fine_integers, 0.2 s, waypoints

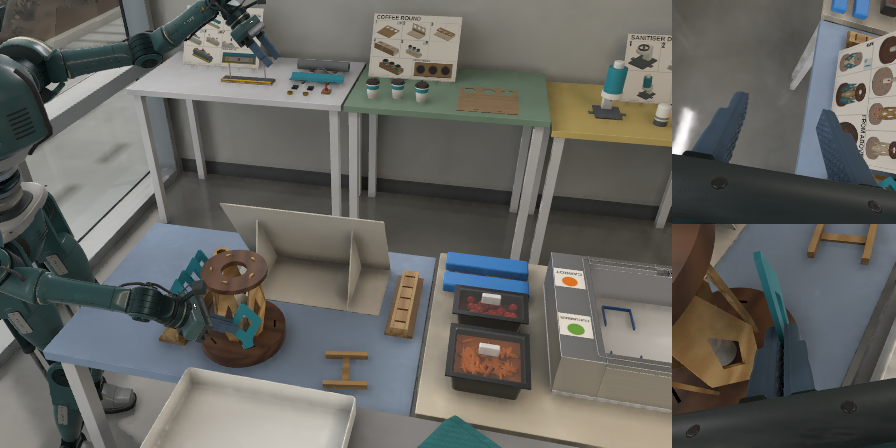R 631 -418 131, 73 29 -61, 37 -93 1, 3. L 710 251 513, 62 -17 -77, -26 -97 1, 58. Base. Camera 852 -1398 1055, 1 83 -56, 100 -3 -2
63120,-41794,13117,-26381,-5138,-12926,304,71011,25061,51342,28406,-3741,10331,5779,0,0,0

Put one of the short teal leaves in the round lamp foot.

63335,-40067,11953,-26501,-4769,-12948,0,71013,25052,51331,28403,-3741,10332,5779,-2,23,-1
